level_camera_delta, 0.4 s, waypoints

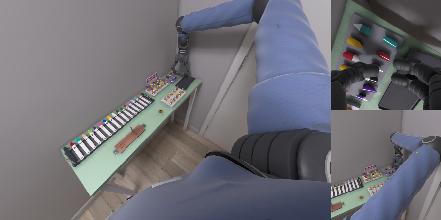R 124 540 861, -1 100 -2, 97 0 -23, 22, tips 0 -23 159, 15 22 160, -15 21 160. Base. Camera 571, 0 77 64, 100 0 0

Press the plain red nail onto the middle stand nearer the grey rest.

R500504512499500503499t500500499i500500500m500500500 B500500500
